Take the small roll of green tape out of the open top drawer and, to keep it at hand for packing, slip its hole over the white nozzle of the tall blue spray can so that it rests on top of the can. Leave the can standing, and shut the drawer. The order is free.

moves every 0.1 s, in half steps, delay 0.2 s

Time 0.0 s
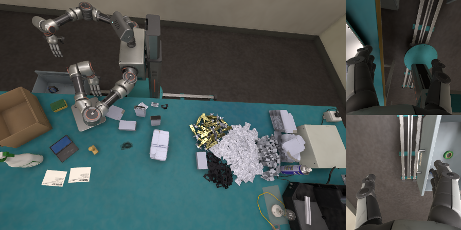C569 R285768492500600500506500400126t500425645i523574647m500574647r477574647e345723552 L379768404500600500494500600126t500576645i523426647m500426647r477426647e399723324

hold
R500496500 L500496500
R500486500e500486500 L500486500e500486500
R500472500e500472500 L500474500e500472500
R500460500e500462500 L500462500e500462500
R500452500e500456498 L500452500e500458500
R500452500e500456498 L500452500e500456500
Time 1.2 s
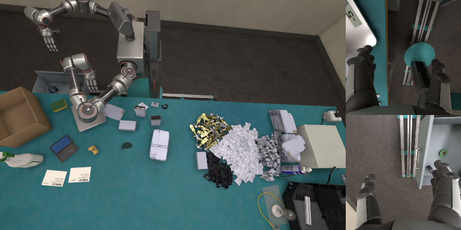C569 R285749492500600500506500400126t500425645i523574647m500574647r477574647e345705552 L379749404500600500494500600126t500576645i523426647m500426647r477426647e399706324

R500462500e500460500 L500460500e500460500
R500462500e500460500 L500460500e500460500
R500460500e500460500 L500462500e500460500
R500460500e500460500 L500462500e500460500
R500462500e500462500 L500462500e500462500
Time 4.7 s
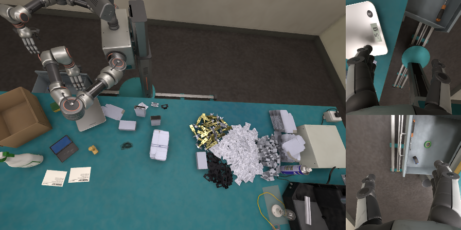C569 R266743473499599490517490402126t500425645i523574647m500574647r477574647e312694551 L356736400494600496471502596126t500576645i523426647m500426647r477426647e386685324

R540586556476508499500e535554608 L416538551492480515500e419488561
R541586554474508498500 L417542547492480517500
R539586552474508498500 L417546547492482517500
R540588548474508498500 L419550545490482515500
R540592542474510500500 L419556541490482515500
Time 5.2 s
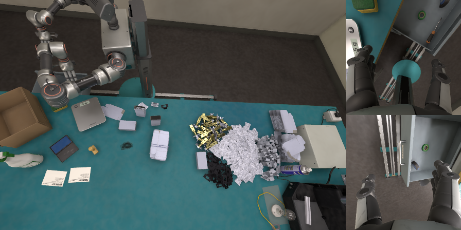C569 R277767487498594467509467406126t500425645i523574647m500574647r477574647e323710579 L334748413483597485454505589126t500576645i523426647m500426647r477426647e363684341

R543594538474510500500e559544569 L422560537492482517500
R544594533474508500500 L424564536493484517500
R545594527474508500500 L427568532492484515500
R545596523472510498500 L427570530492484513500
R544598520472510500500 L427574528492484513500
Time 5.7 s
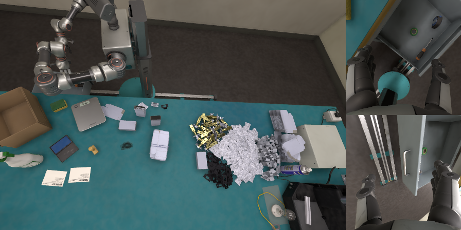C569 R290795496494582443501443418126t500425645i523574647m500574647r477574647e339723597 L310767424473592472438506578126t500576645i523426647m500426647r477426647e348691361

R544598514472510500500 L432578525492484515500
R546598507472510500500 L434578523494486515500
R546600505472510500500 L432580521494486513500
R546598501474510500500e511538492 L434578521494486513500
R538586499476508501500e510542487 L443570520494488511500
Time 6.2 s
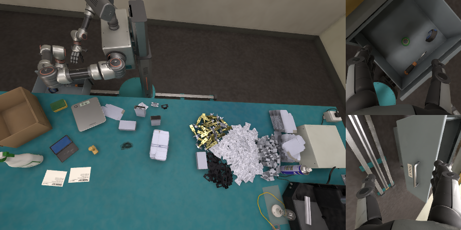C569 R302819498489566426494425434126t500425645i523574647m500574647r477574647e350736602 L293786430468587462428503569126t500576645i523426647m500426647r477426647e339705380

R532576501480508501500e534568489 L449562517495490509500
R528562500484506500500e553576493 L458550512495492509500
R524546499488504500500 L468536510497494508500
R516528500492502501500 L481522505499496504500
L492510501500498502500
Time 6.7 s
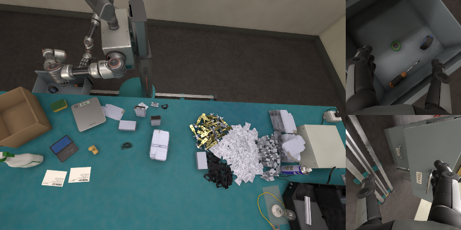C569 R310838498483551416490414450126t500425645i523574647m500574647r477574647e360752599 L280801435466582455421501561126t500576645i523426647m500426647r477426647e337717396

hold
hold
hold
Li500498499r500498499
Li500490495r500490495
Li500483491r500483491
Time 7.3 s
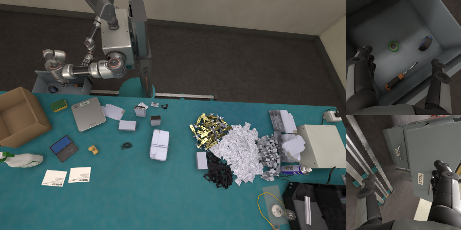C569 R311839498483550415490413451126t500425645i523574647m500574647r477574647e362755599 L279802435465582455421500561126t500576645i523426647m500426647r477426646e337718397

Li500478487r500478487
Li500484490r500484490
Li500489492r500489492
Li500493494r500493494
Li500494496r500494496
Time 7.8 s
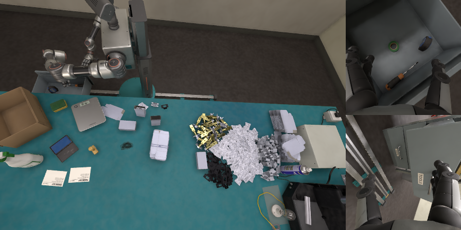C569 R311839498483550415490413451126t500425645i523574647m500574647r477574647e362755599 L279802435465582455421500561126t500576645i523402633m500426647r477402633e337718397

Lt500499500i500496497m500501500r500496497
L501508496t500494500m500506500
L500522488t500488500m500512500
L497538477t500488500m500512500
L496554469t500490500m500511500
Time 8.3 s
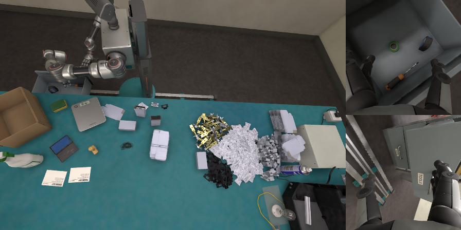C569 R311839498483550415490413451126t500425645i523574647m500574647r477574647e362755599 L279804434465582455421500561121t500570645i523398629m500432647r477397629e337719397

L495566461t500492500m500511500
L496574457t500494500m500510500
L496576455t500494500m500504500
L496576457t500494499m500503499
L497568461t500501500m500505500
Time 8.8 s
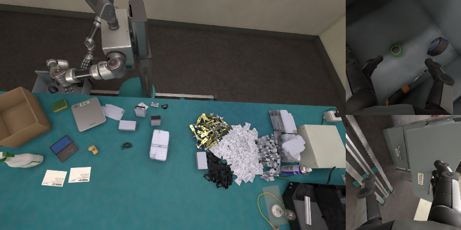C569 R311839498483550415490413451126t500425645i523574647m500574647r477574647e362755599 L278825422466582455420500561092t500558646i523398629m500447647r477397629e340730394

L500558470t500492501i500504504m500521499r500504504
L501544478t500499499i500499500m500500501r500499500
L500532484t500495499i500500499m500502500r500500499
L499520490t500499499m500490500
Li500498498r500498498
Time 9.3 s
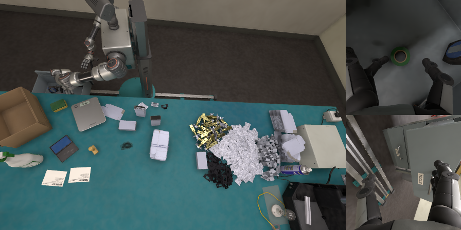C569 R311839498483550415490413451126t500425645i523574647m500574647r477574647e362755599 L278838415465582455421500561081t500553645i523399631m500454647r477399631e343739394

L500502500i500498498r500498498
hold
Lt500498500i500497497m500500499r500497497
L500508498t500493500m500504500
L501520494m500505500
L501528490t500496500m500506500
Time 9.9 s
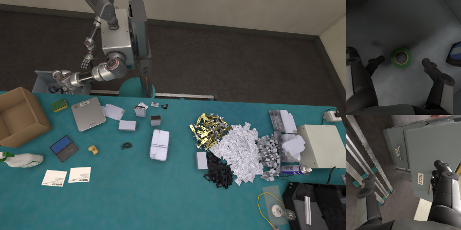C569 R311839498483550415490413451126t500425645i523574647m500574647r477574647e362755599 L277839415465582455421500561083t500551645i523401632m500451646r477401632e343740394

L500528488t500498500m500505500
L499526490m500505500
L501522492t500498500m500505500
L501514496t500497500m500505500
L502510498t500496500m500505500
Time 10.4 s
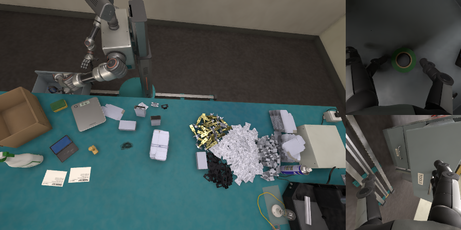C569 R311839498483550415490413451126t500425645i523574647m500574647r477574647e362755599 L278846412465582455420500561072t500547645i523401632m500457647r477401632e345744396

hold
Lt500495500
Lm500505501
Lt500495500
Lt500495500
Lt500495500m500501500
Lt500495500
Lt500495500
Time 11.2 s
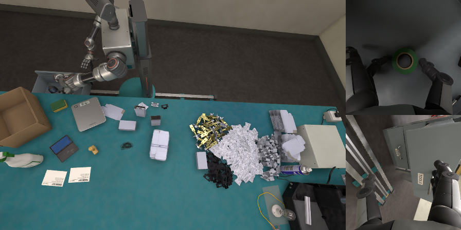C569 R311839498483550415491413451126t500425645i523574647m500574647r477574647e362755599 L277846412465582455421500561068t500543645i523401632m500457646r477401632e345745396

Lt500495500m500501500
Lt500495500
Lt500495500
Lt500495500m500501501
Lt500495500
Lt500495500
Lt500496500i500497497m500506500r500497497
Lt500490499i500499499m500516499r500499499
Lt500484498i500503502m500526496r500503502
Lt500481497i500505504m500527495r500505504
Lt500480497i500506504m500522495r500507505
Lt500479496i500504503r500507505
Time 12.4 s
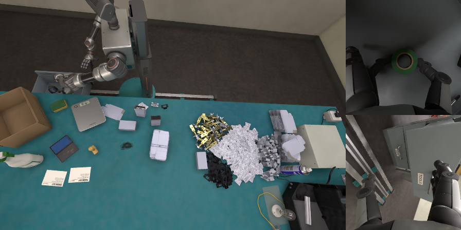C569 R311839498483550415491413451126t500425645i523574647m500574647r477574647e362755599 L277846412465582455421499561051t500538644i523406636m500470645r477403634e345745396

L502500502m500520495r500507505
L501484508m500521494r500507505
L498460516i500500499m500523493
L499436524
R500500500 L499422532
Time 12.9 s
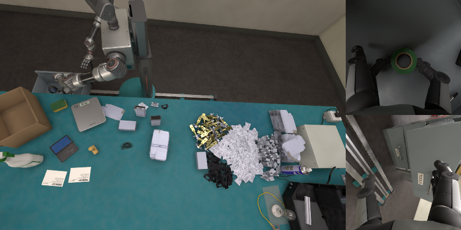C569 R311839498483550415490413451126t500425645i523574647m500574647r477574647e362755599 L278840414465582455421500561049t500535645i523412640m500468646r477414642e344742394

L499416538
L498414542
L499412546
L499414546
L498414544e488444516
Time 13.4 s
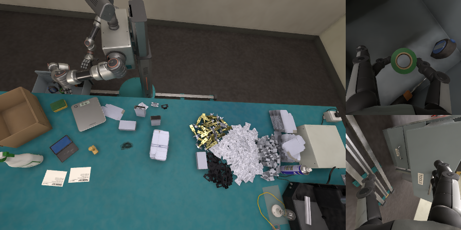C569 R311839498483550415490413451126t500425645i523574647m500574647r477574647e362755599 L278816426465582455421500561049t500535645i523416643m500468646r477415642e339727393

L498418540
L501426538
L500442530
L497458522
L500478512
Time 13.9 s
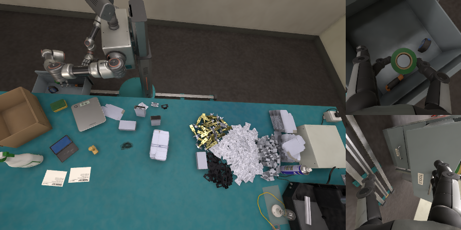C569 R311839498483550415490413451126t500425645i523574647m500574647r477574647e362755599 L278798435465582455421500561049t500535645i523416643m500468646r477415643e337715397

L499492504
hold
L500500500
hold
R499500490 L503492494
R498502473 L508478485
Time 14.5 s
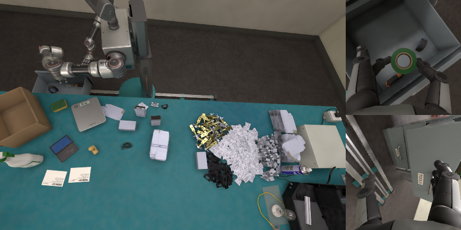C569 R311839498483550415490413451126t500425645i523574647m500574647r477574647e362755599 L277795437465582455421500561049t500535645i523416643m500468646r477415643e337713398

R497504451 L514460472
R494504430e441498459 L518444458
R495504424e426488449 L523432449500502500500
R495504433e425480447 L526424443
R498502443e429476447 L529420441
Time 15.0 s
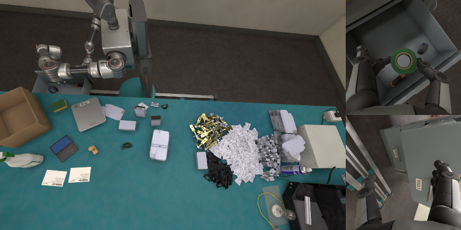C569 R310840482483550415490413451126t500425645i523574647m500574647r477574647e350755590 L282780426464582455421499562049t500535645i523416643m500468646r477415643e338703386

R499502449e437478449 L531418442
R500502443e442480441 L529420439
R500502431e438480426 L529422437498500498500
R500502417e436480412 L532426434
R501500407e437482400 L534430430500502498500
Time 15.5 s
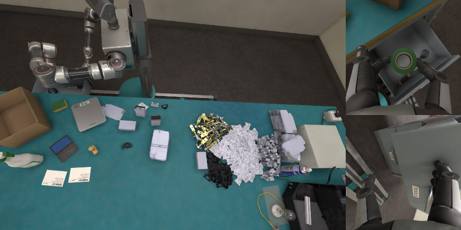C569 R310840468483549415490413452126t500425645i523573647m500574647r477574647e334751576 L290760412464582455422500562049t500535645i523416643m500468646r477415643e346688366

R500500399i500501500 L535434428
R501500397 L535438424
R503500397 L537444422498500500500
R503500397 L540448421
R503500397 L540452419500502500500
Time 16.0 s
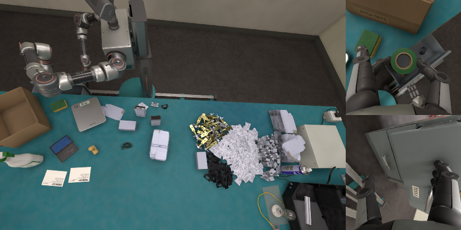C569 R310840439483549415491413452126t500425645i523574647m500574647r477574647e322749550 L300741389463582456423500563049t500535645i523416643m500468646r477415643e361678346

R503500397i500501499 L540456415
R503500397 L541460413e581492439
R502500399 L543466413e585496443
R503498411 L545470413500502498500
R502498428 L545474409
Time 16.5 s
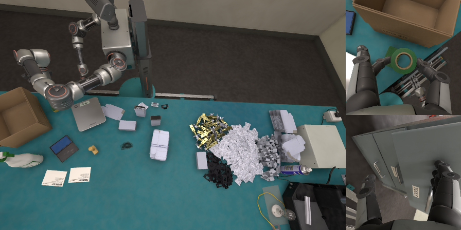C569 R310841416483549415491413451126t500425645i523574646m500574647r477574647e321749523 L311730368463582456423499564049t500535645i523416643m500468646r477415643e383676328

R502500444 L543476409498502500500
R504500458 L545478411498502500500
R503500466 L545476409
R502500470i500502500 L545476409500502500500
R503502478 L543476409
